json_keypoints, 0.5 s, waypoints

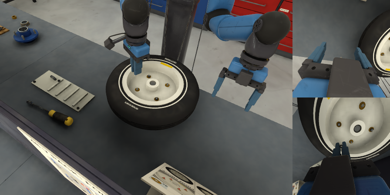R 447 84 161, 0 0 -100, 43 90 0, 9. L 415 421 184, 25 0 -97, 0 -100 0, 94. Base. Camera 881 382 638, -55 -32 -77, -53 85 3
{"right": {"points": [446.7, 83.5, 281.0, 440.8, 70.5, 161.0, 453.4, 96.6, 161.1]}, "left": {"points": [385.6, 420.4, 299.9, 415.3, 363.7, 183.5, 415.0, 477.6, 183.7]}, "base": [0.0, 0.0, 0.000]}

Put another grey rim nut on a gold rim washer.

{"right": {"points": [407.1, 176.1, 275.4, 411.2, 167.3, 155.3, 402.8, 185.5, 155.4]}, "left": {"points": [385.5, 420.4, 299.9, 415.3, 363.6, 183.5, 415.0, 477.6, 183.7]}}
